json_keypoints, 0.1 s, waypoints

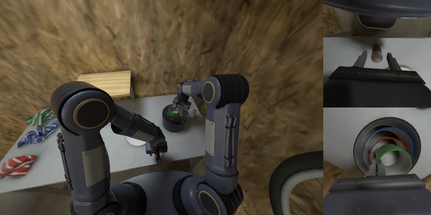R 524 -180 131, -1 0 -100, 64 76 0, 4. L 277 0 71, 1 1 -100, 0 100 1, 59. Base. Head -5 48. Camera 51 -8 733, 66 -6 -75, -9 -100 0
{"right": {"points": [524.4, -180.4, 250.9, 516.1, -189.5, 131.0, 531.4, -171.3, 130.9]}, "left": {"points": [276.4, -0.6, 190.6, 277.1, 39.7, 70.9, 277.1, -39.1, 70.3]}, "base": [0.0, 0.0, 0.000], "head": [-0.088, 0.839]}

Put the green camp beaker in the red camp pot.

{"right": {"points": [524.3, -180.1, 245.1, 517.3, -187.8, 125.1, 530.2, -172.5, 125.1]}, "left": {"points": [277.6, 0.6, 191.4, 277.3, 39.8, 71.3, 277.2, -39.0, 71.4]}, "base": [0.3, 0.0, 0.000]}
